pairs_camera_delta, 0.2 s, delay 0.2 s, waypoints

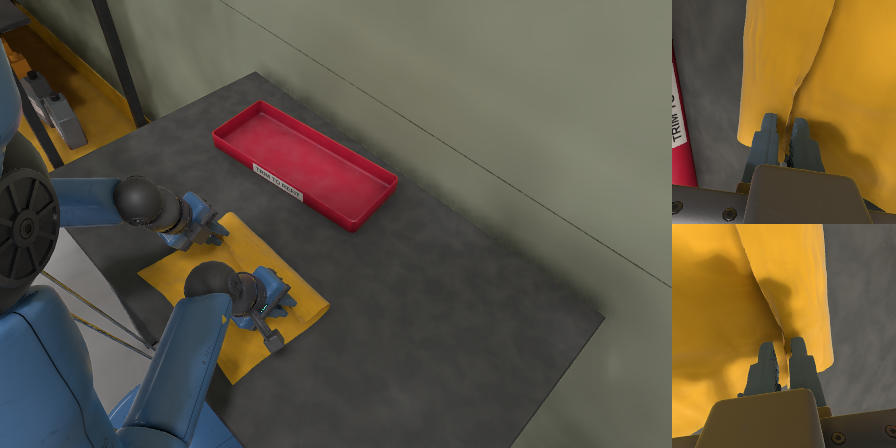R -94 146 886, 35 25 90, 64 -76 -3, 14. L -236 21 978, 35 26 90, -65 76 3, 14. Base. Camera 821, 4 -62 -78

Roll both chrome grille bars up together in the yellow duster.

R: position x=-6 y=-4 z=-14 | L: position x=-7 y=-4 z=-16 | base forward=+0 left=+0 turn_left=+0.0
